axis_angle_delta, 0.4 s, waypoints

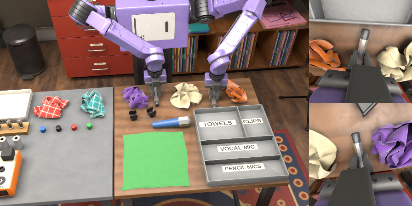R 369 -13 18, 0 1 -100, 1 -100 -1, 19. L 415 245 18, 0 0 -100, -14 -99 0, 19. Base. Camera 1541 -81 1177, -69 4 -72, 8 100 -2

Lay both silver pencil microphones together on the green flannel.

right position: 0.0 0.0 1.7; rotation: -0.12 0.99 -0.06 0.2; gripper: 1.6
left position: 0.0 0.0 1.6; rotation: -0.06 1.00 -0.07 0.1; gripper: 1.6
base: 0.0 0.0 0.0
